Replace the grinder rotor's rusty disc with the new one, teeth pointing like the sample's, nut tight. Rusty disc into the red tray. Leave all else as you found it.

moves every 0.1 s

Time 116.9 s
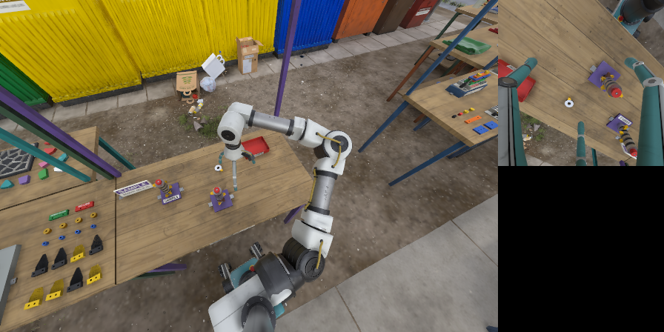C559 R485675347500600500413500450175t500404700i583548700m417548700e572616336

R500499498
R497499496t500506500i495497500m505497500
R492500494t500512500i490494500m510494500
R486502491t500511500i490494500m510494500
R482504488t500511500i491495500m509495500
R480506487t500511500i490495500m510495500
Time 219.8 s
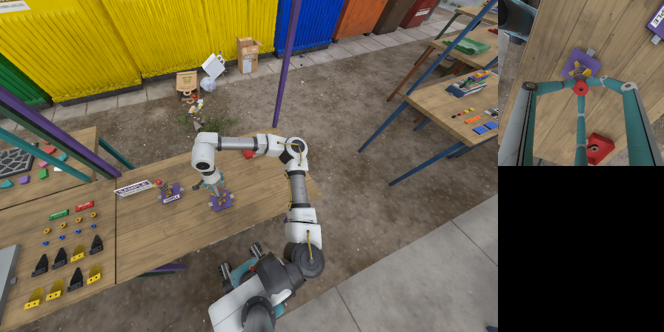C559 R459695331500600500471500596023t500483699i516508699m484510699e545639348

R499500499500575500500t499510497i486494495m514490495
R499499500500575500500t500509498i488495497m512491496
R499500500500575500500t500508498i489496497
R499499500500575500500i488495496e504490498
R500500500500575500500i489496497
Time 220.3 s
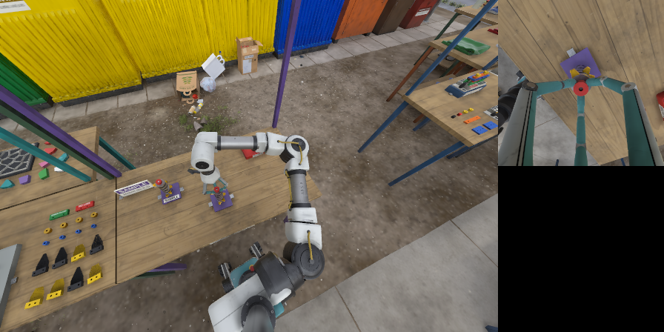C559 R459696331500600500568500573023t500483699i515509699m483510699e545635347

R500499500500575500500t499510497i487495496m514491495
R500500500500574500500t499511496i485494495m516490494
R500499499500574500500t499510497i487494496m514491495
R501499499500575500500t499508498i490495497m513492496e505490497
R501499499500575500500m513491495
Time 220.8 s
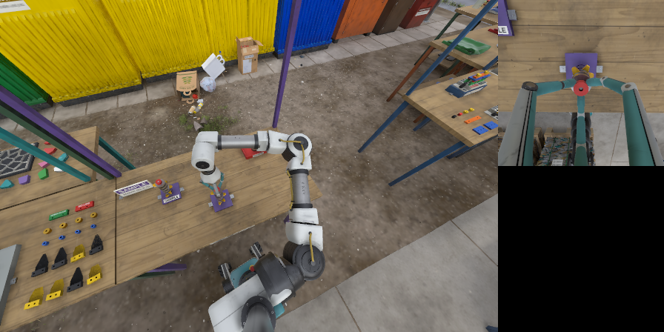C559 R459696331500600500597500478023t500483699i515509699m483510699e547631346

R501499499500575500500
R501500499500575500500
R500500499500575500500e502488496
R500499499500575500500
R500499498500575499500t499509497i487495496m515490495
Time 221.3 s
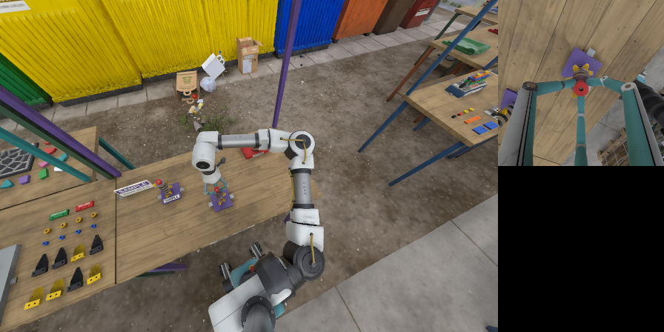C559 R460696332500600500529500404024t500483699i516509699m483510699e548626345

R500499498500575500500i488495497m514491495
R500499498500575500500t499510497i486494495m515489494
R500499498500574500500t499507498i489495496m513491495e503487495
R500499498500574500500
R500499498500569500500
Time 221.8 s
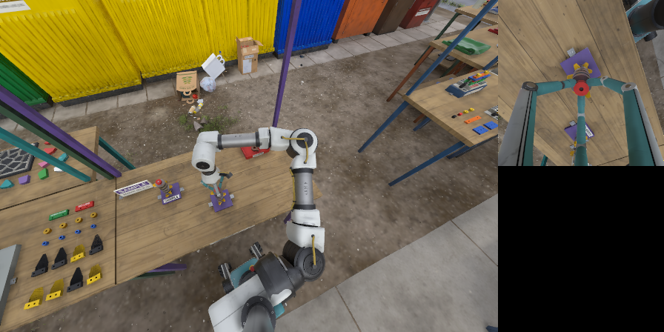C559 R460696331500600500432500426024t500483699i516509699m483510699e548621343

R499499498500561500500m513490495
R500499498500541500500
R500499498500523500500
hold
hold
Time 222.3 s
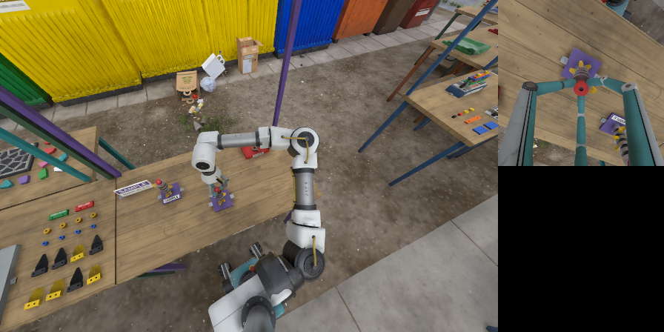C559 R460696331500600500407500464024t500483699i516509699m483510699e548618341

hold
hold
R500499499500498500500t500504499i494498499m507495498
R500499499500497500500t500499500i500500501m500500501
R500499499500496500500i501500500m499500500
R499499499500495500500t500498500i501500499m499500499
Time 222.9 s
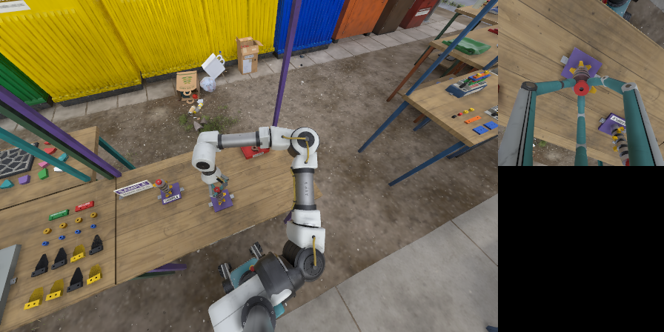C559 R460695331500600500408500462027t500482699i517510700m482511699e548618342

R499500499500493500500t500498500i502501499m499501499
R499499498500488500500t500497500i502501500m498501500
R499499498500475500500t500494500i504502500m496502500
R499499498500461500500i504502500e500505502
R499499499501446500500m498501500
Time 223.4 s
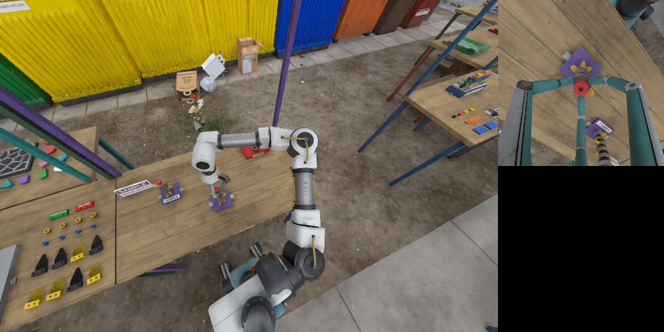C559 R460696331500600500424499435038t500475699i522512699m478513699e548620342

R499499499501436500500t500498501m499500501
R499499499501431500500
R499499499500428500500
R499499499500427500500
R499499499500427500500e500512504
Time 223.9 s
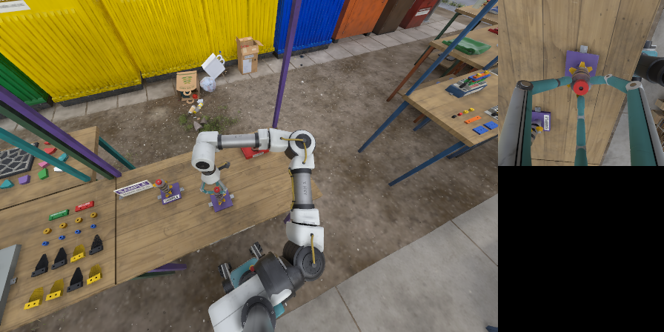C559 R460696331500600500512500401040t500473700i523513699m477513700e548625344

R500499499501427500500
R500499498501427500500
R500499498500426500500
R500499499500426500500
R499499499500426500500
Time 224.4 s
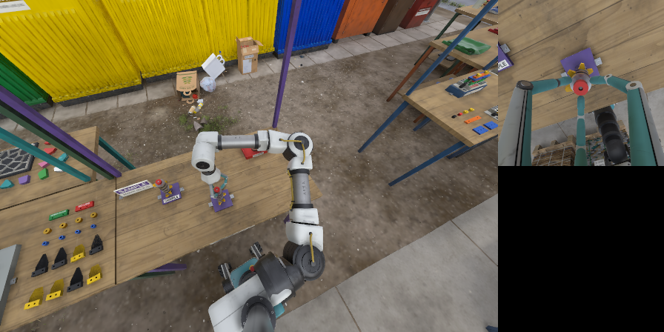C559 R460696331500600500591500459040t500473700i523513699m477513700e547629346

R499499498500427500500e500509503
R500499498501427500500
R499498498501427500500
R500499498500426500500
R500499499500426500500
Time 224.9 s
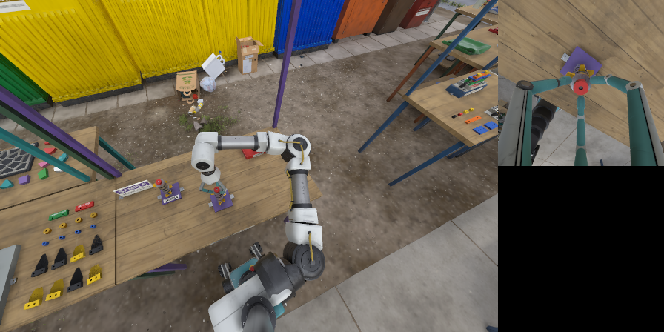C559 R460695331500600500582500557040t500473700i523513699m477513700e546633347

R499499499500427500500e500509502
R500499499500427500500
R500499498500427500500
R500499498500426500500
R499499499500426500500
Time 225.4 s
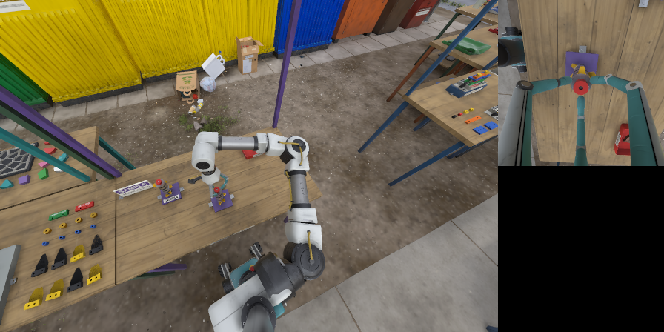C559 R460696331500600500484500599040t500473700i523513699m477513700e545638348

R499499499500427500500e499507501
R499499498500432500500
R500499498500441500500
R500499498500459500500
hold
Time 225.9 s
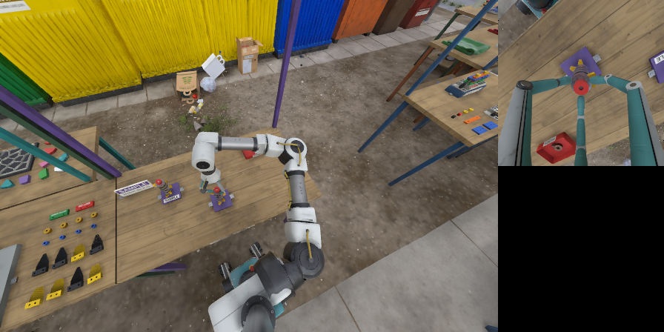C559 R459696331500600500423500564040t500473700i523513699m477513700e545640348

hold
hold
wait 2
R500499498501501500500t500506500i496498501m505497500
R500499498501503500500
R500499498500504500500t500506500i496498500m505497500
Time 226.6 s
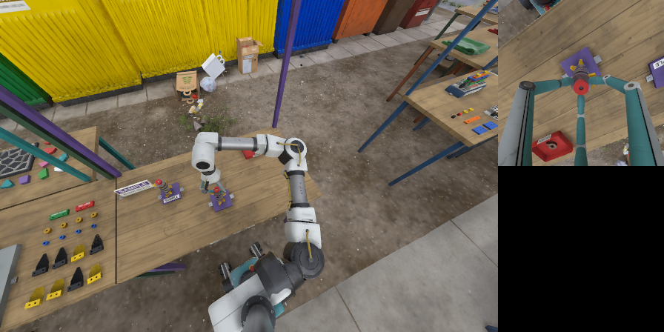C559 R459696331500600500421500561031t500478700i520511700m481511700e545640348

R499499499500505500500t500506500i495497500m505497500
R499499499500506500500t500506500i495497500m505497500
R499499499500510500500t500502499i499499499m502499499
R499499498500523500500t500507497i493496497m508495497
R499500498500538500500t500512495i486493494m514491494
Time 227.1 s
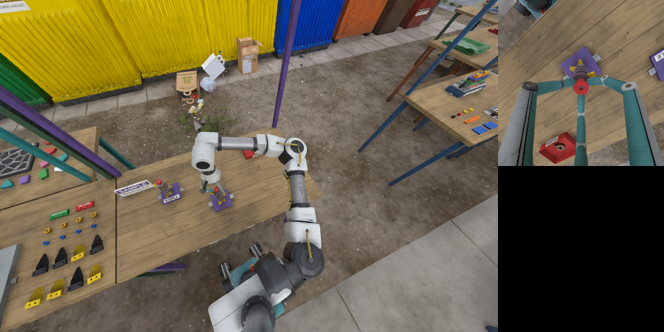C559 R459696331500600500430500571025t500482700i517509699m484510700e545640348

R499499498500554500500t500516495i481491493m518489493
R499499498500564500500t500515495e505493499
R499498499500570500500
R499498499500573500500t500514496
R499498499500574500500
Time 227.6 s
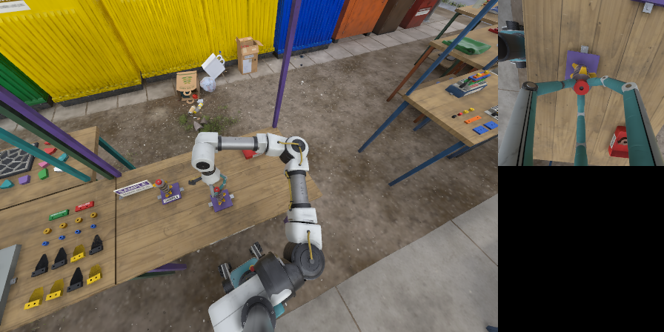C559 R460696331500600500508500600023t500483699i516509699m484509699e545637347

R499499499501574500500e503491498
R499499499501574500500
R499499499500574500500
R499499499500574500500e505491498
R500499500500574500500
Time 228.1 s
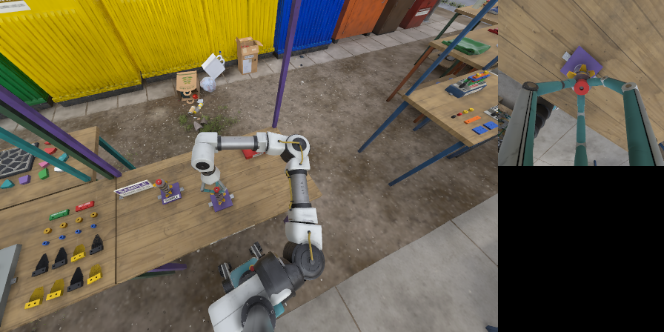C559 R459696331500600500590500544023t500483699i516509699m484509699e546634347

R500499499500574500500
R500499499500574500500
R500499499500574500500e505489497
R500499499500574500500
R500499499500574499500
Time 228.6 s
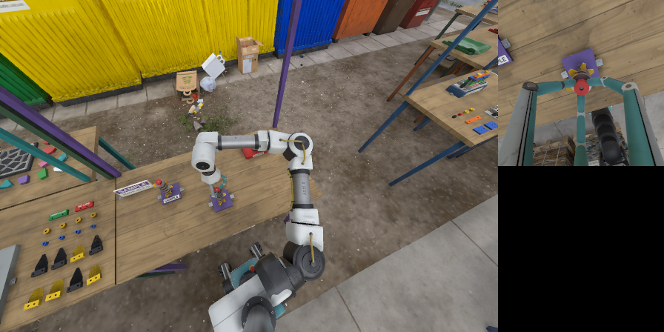C559 R460695331500600500584500446023t500483699i516509699m484509699e547629345

R500499499500574499500
R500499499500574500500
R501499498500574500500e504488496
R501499498500574500500
R500499498500574500500
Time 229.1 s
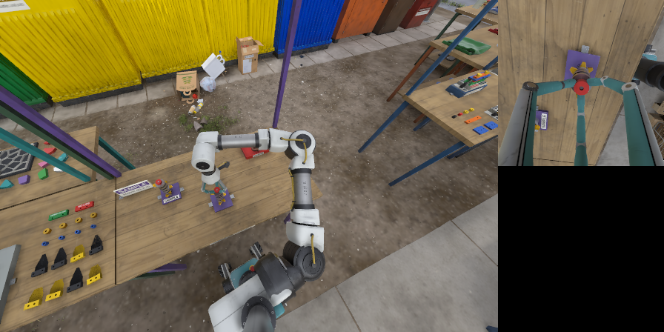C559 R460696331500600500496500400023t500483699i516509699m484509699e548624344

R500499498500574500500
R500499498500573500500
R500499498500568500500e500488495
R499499498500560500500
R499499498500541500500
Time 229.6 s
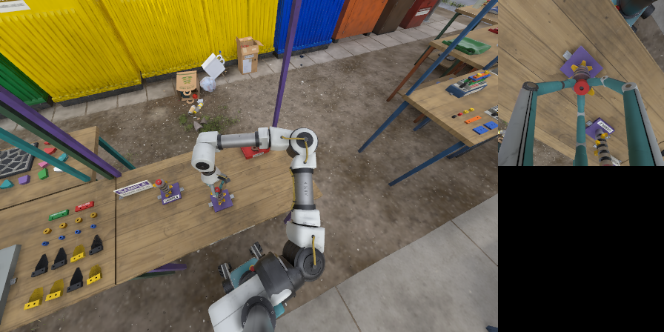C559 R460696331500600500415500448023t500483699i516509699m484509699e548619342

hold
R499499498500509500500
hold
hold
hold
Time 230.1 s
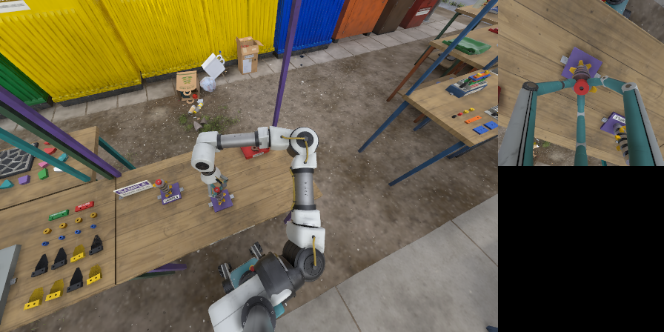C559 R459696331500600500406500466023t500483699i516509699m484509699e547618341

hold
R499498498500498500500t500507498i491495497m509495497
R499498498500496500500t500499500i500500501m500500501
R499499498500494500500i501500500m499500500
R500499498500489500500t500499500i501501500m499501500
R500499498500476500500t500499499i502501499m499501499
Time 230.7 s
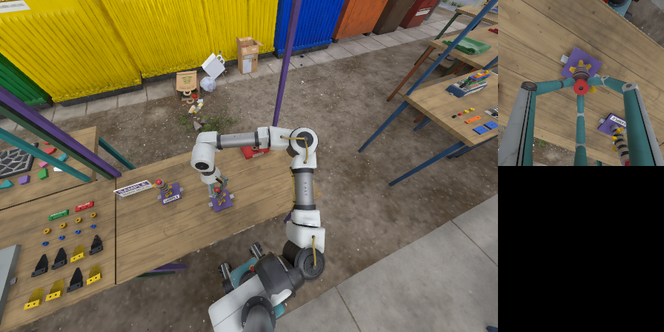C559 R459696331500600500408500460027t500480699i518510699m482509700e547618342

R500499498500461500500t500498500i502501500m498502500
R500499499500445500500t500497500i502501500m498502500e501511504
R499499499500435500500t500497500
R499499499500429500500i501501500m499501500
R499499498500426500500t500499500i501501500
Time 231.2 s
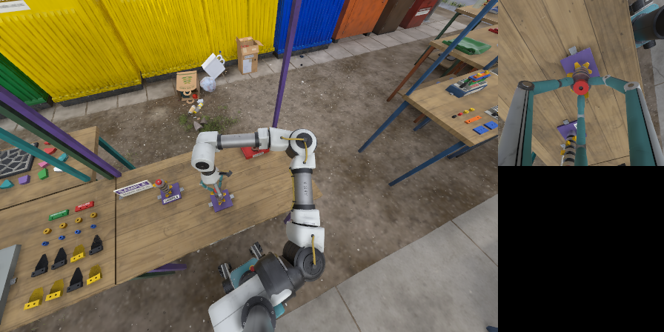C559 R459696331500600500459500409034t500477699i520511699m480512700e547622343

R500499499501425500500e501512504
R500499498501425500500
R500499498501425500500
R500499498500425500500t500499500m499500500
R499499499500425500500
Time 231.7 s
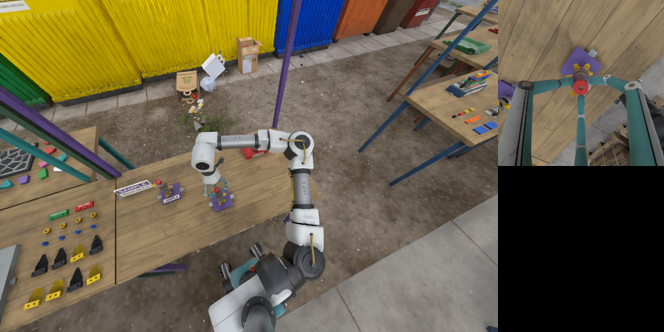C559 R460696330500600500558500419035t500476699i521512699m479512700e547627345

R500499499500425500500e501511503
R500499499500425500500
R500499498500425500500
R500499498500425500500
R499499499500425500500
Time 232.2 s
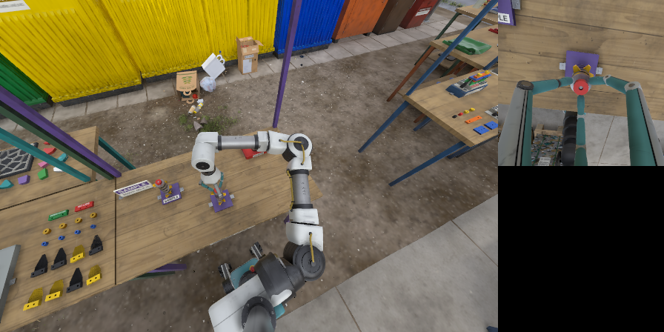C559 R460695330500600500599500510036t500475699i521512699m479512700e547632346

R499499499500425500500e499509502
R499499498500425500500
R500499498500425500500
R500500498500424500500
R500499499500424500500
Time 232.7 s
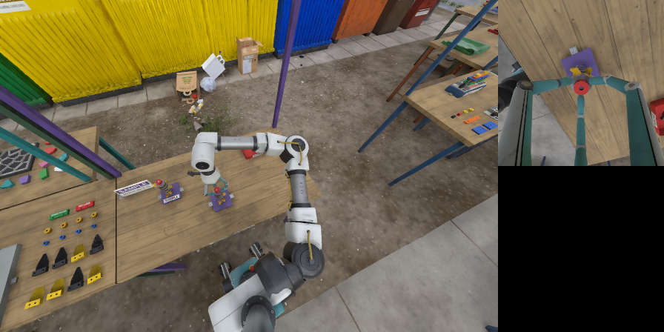C559 R459696331500600500540500591036t500475699i521512699m479512700e545637348

R499499499500425500500e501509502
R499498498500425500500
R500499498500426500500
R500499499500431500500
R500499499500439500500
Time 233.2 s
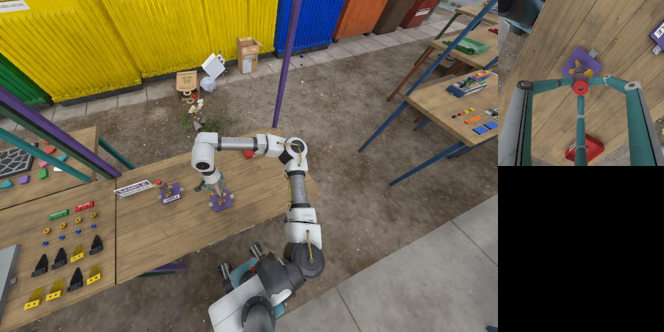C559 R460696331500600500442500581036t500475699i521512699m479512700e545640348

R500499499500458500500
R499499498
R499499498500491500500
hold
hold
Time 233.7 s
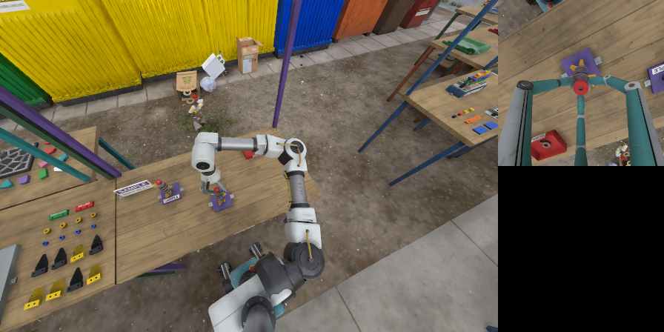C559 R460696331500600500416500555036t500475699i521512699m479512700e545641348

hold
R500499499500502500500t500504500i496498500m505497499e503496499
R500499499500503500500e503496499
R500499499500504500500t500504500i496498500m505498500e504499500
R500500498500505500500t500504500i496498500m504498500
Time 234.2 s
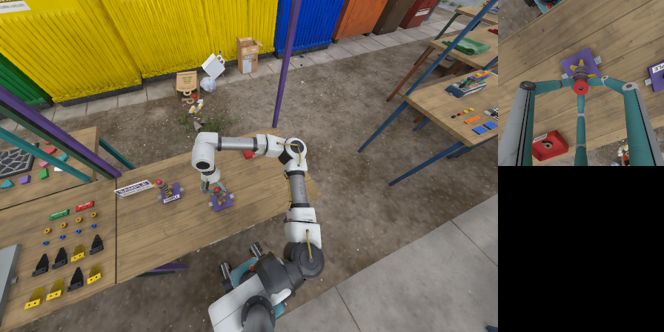C559 R459696331500600500418500557027t500480699i517510699m483510699e545640348

R499499498500506500500t500504500i496497500m499500500
R499499498501510500500t500503499i496497498m504497498
R499499498501523500500t500508497i489494496m511493496
R500499499500539500500t500509497i488494496m513492496
R500499499500554500500m512493496
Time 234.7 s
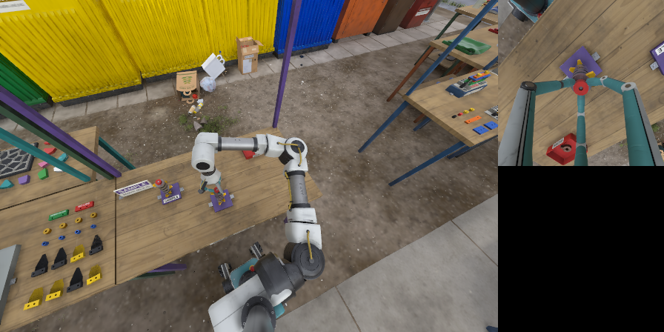C559 R460696331500600500439500579024t500481699i516508699m485509699e545640348

R500499499500565500500i488495496m511493496e505494499
R499499498500571500500
R499499498500574500500i487496496
R499499499500575500500
R500499499500575500500e504491498
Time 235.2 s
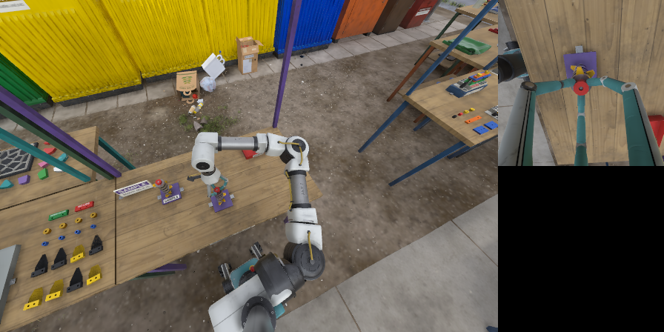C559 R460696330500600500533500595024t500481699i516509699m484510699e546637347

R500499499500575500500
R500499499500575500500
R500499499500575500500
R500499499500575500500m510492497e504490498
R500499498500575500500
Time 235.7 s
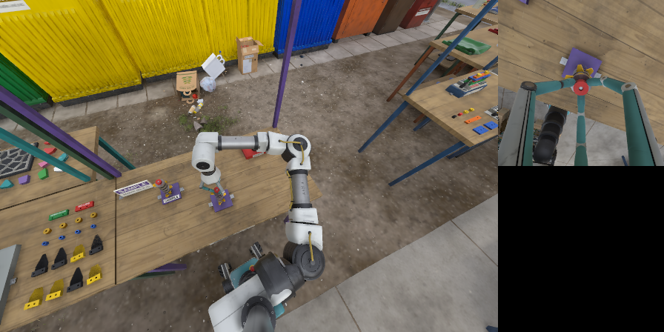C559 R460696331500600500598500519024t500481699i516509699m484509699e546633347

R500498498500575500500
R500499498500575500500
R499499498500574500500e502490497
R499499498500574499500
R499499498500575499500
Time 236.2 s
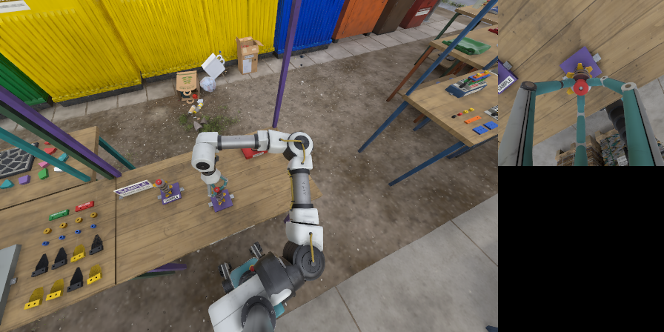C559 R459696331500600500566500425024t500481699i516509699m484509699e547629345

R499499498500575500500
R500499498500575500500e504488496
R500499498500575500500
R499499498500575500500i487497496m511492496
R499499499500575500500
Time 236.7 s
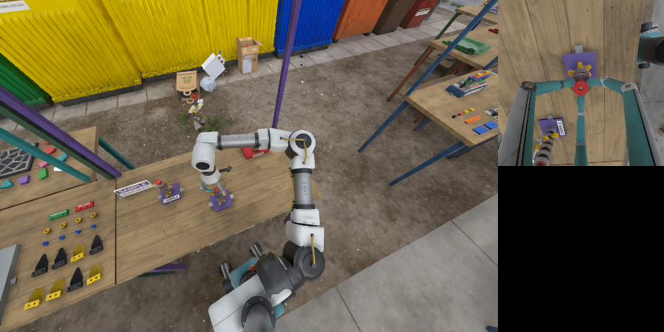C559 R460696331500600500467500405024t500481699i515509699m484509699e548624344

R499499499500574500500
R499499498500569500500e500488495
R499499498500561500500
R499499499500542500500
Rt500509497i486495495m513492495
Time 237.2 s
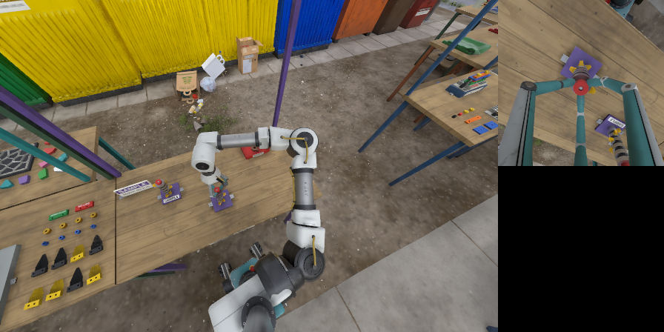C559 R459696331500600500408500461024t500481699i515510699m484509699e548619342

Rt500508498i488496496m511493496
hold
Rm511494496
hold
Rt500504499i494498498m506497498
R499498498500498500500t500499500i499500500m500499500
R499499498500496500500i501500500m499500500
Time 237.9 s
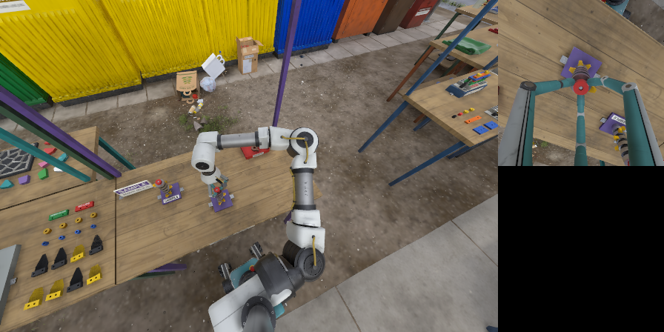C559 R459696331500600500407500464026t500479699i516510699m483509699e548618342

R500499498500493500500t500499500i501501500m499501500
R500499499500483500500t500498500i502501500m498501500
R500499499500469500500t500498500i502502500m498502500
R500499499500453499500i502502500m498502500
R500499498501440500500t500499500i502501500m498502500e500511504
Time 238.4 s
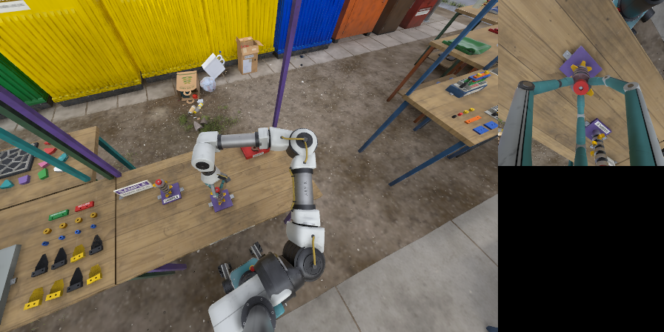C559 R460696331500600499427500431033t500477699i519512699m480511699e548621342

R500499498501432500500
R499499498501428500500t500499500i501500500
R500499498500427500500i501500500
R499499499500426500500e499513504
R500499499500426500500
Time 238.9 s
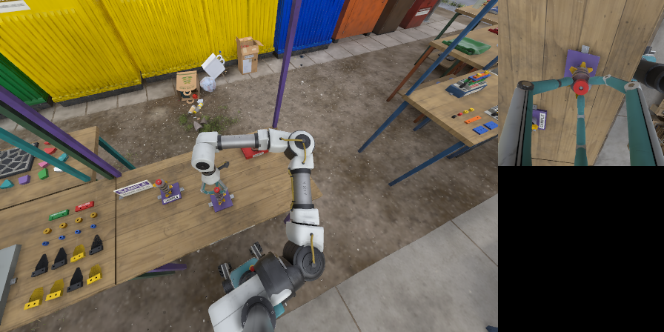C559 R459696331500600500519500402035t500476699i521512699m479512699e547626344

R500499499500426500500
R499499498500426500500
R499499499501426500500e500510503
R499499498501426500500
R500499498500426500500
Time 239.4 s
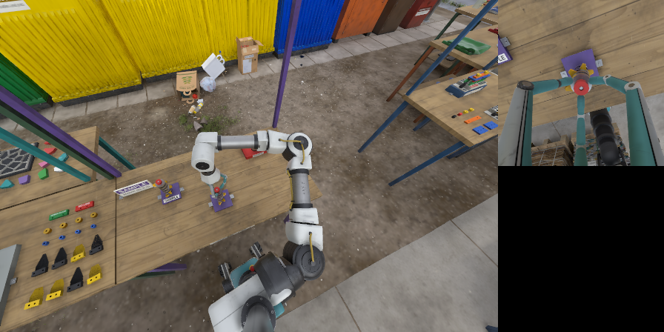C559 R459696331500600500594500466035t500476699i521512699m479512699e546630346

R500499498500426500500
R500499499500426500500
R500499499500426500500e500509502
R500499498500426500500
R499499498500426500500
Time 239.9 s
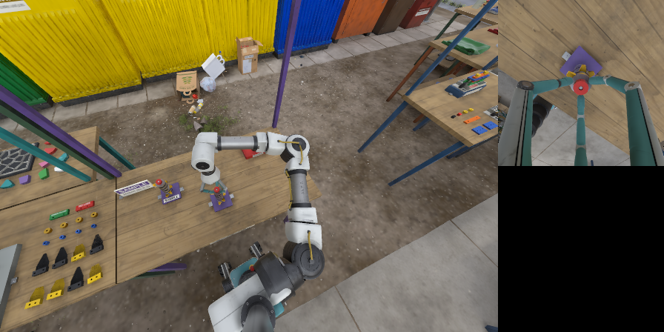C559 R459697331500600500577500564035t500476699i521512699m479512699e546635347

R499499498500426500500
R499499499500426500500
R500499499500426500500
R500499499500426500500e502509502
R500499498500426500500
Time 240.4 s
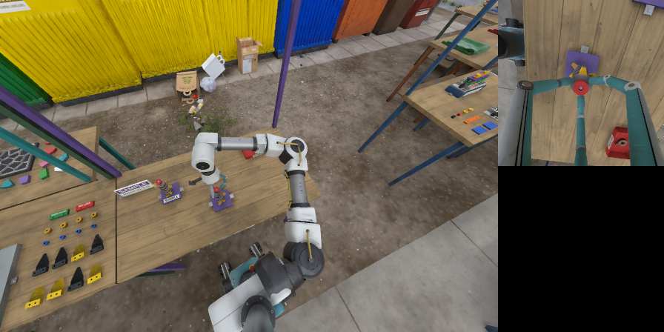C559 R459697331500600500484500599035t500476699i521512699m479512699e545639348

R500499498500429500500
R499498498500435500500
R499499498500449500500
R499499499500469500500
R500499499
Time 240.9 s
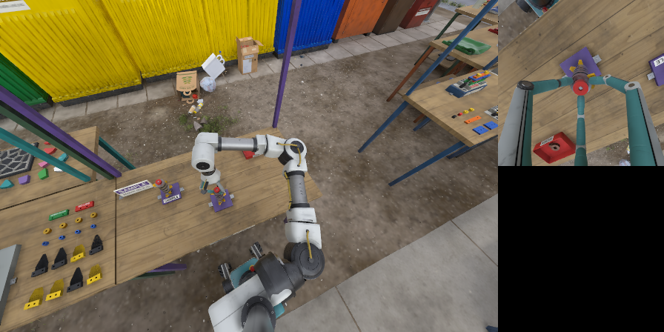C559 R459696331500600500422500562035t500476699i521512699m479512699e545641348

hold
hold
hold
R500499499500501500500t500502500i498499500m502499500
R499499499500503500500t500504500i496498500m504498500
R499499498500504500500t500504500i496498500m504498500
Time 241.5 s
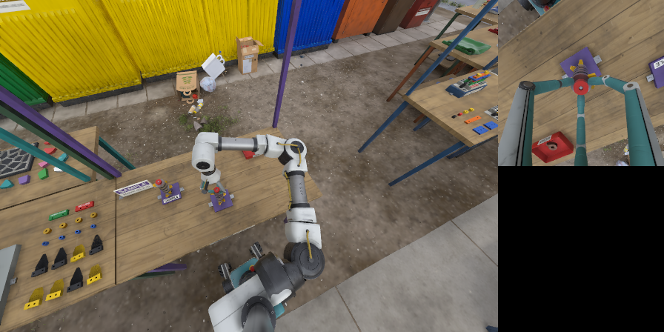C559 R460696331500600500422500562029t500479699i518511699m482510699e545641348

R499499498501505500500t500504500i496498500m504498500e504498500
R500499498501506500500t500504500i496497500m504498500
R500499499500510500500t500501500i498499500m502499500
R500499499500523500500t500505498i492496497m508495497
R500499499500538500500t500510496i485492494m514490494
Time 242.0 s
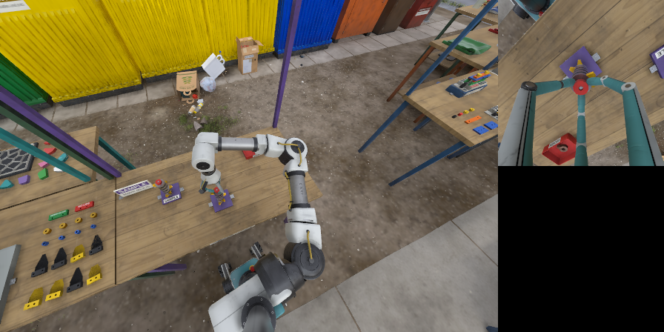C559 R460696331500600500434500575025t500481699i517509700m485510699e545640348

R500499498500554500500t500513496i481491493m517488493e503495499
R500499498500564500500i482491493m515489494
R500499498500570500500
R499499498500572500500e502491498
R499499498500573500500m515488494
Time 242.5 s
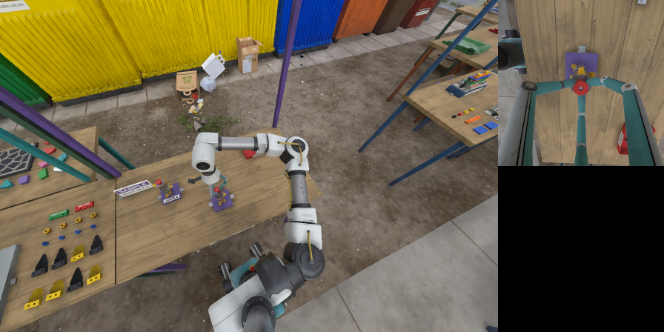C559 R460696331500600500518500598023t500482699i516509699m485510699e545638347

R499499498500574500500
R500499498500574500500
R500499498500574500500
R499499498500574500500e503490498
R499499498500574500500
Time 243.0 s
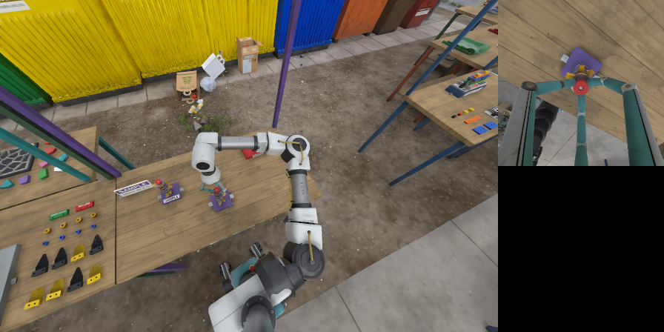C559 R459696331500600500594500535023t500482699i516509699m485510699e546634347

R499499498500574500500m514487493
R499498499500574500500
R499499498500574500500
R499499499500574500500e503490497
R499499499500574500500
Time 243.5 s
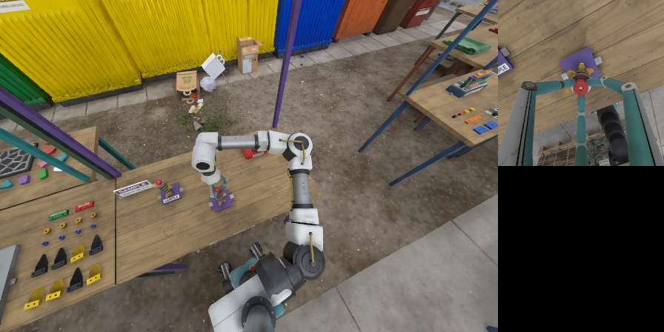C559 R459696331500600500578500437023t500482699i516509699m485510699e547630346

R499499499500574500500
R499499499500574500500
R499498499500574500500e503488496
R499499499500574499500
R499498499500574500500
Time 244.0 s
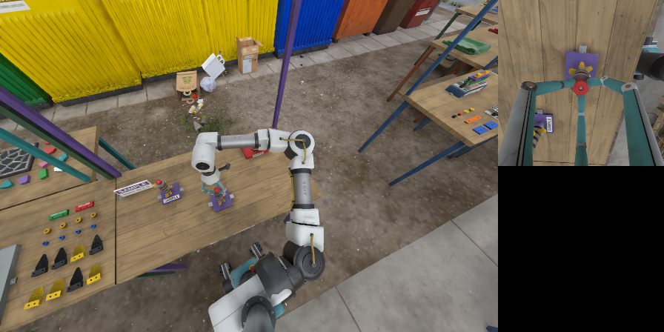C559 R459696331500600500486500401023t500482699i516509699m485509699e547625344

R499499499500574500500
R499499499500573500500m514487494e504486495
R500499499500568500500
R500498499500559500500
R500499499500541500500
